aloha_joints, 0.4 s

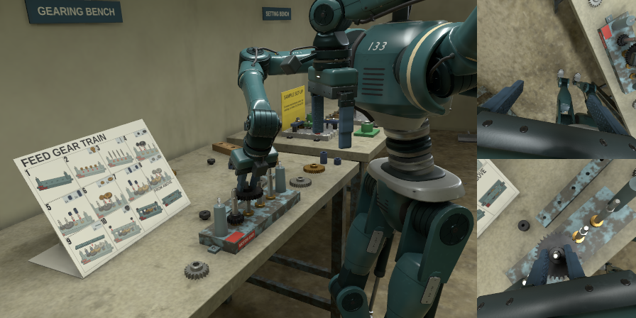R joints 93 -3 -112 83 -94 95 -20, 434 -15 115, 13 -46 -88, -96 -27 0, 27. L joints -14 129 27 129 -55 73 -132, 324 261 307, 0 0 -100, 0 -100 0, 110. Torso joints 484. Base. Camera 618 923 492, -17 -94 -30, -98 19 -6
[-0.244, 2.249, 0.463, 2.249, -0.959, 1.278, -2.312, 1.00, 1.620, -0.048, -1.957, 1.447, -1.644, 1.660, -0.348, 0.25, 0.484, 0.000, 0.000, 0.000]

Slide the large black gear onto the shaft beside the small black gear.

[-0.243, 2.248, 0.462, 2.250, -0.959, 1.278, -2.311, 1.00, 1.557, -0.072, -1.996, 1.393, -1.678, 1.622, -0.333, 0.00, 0.485, 0.000, 0.000, 0.000]
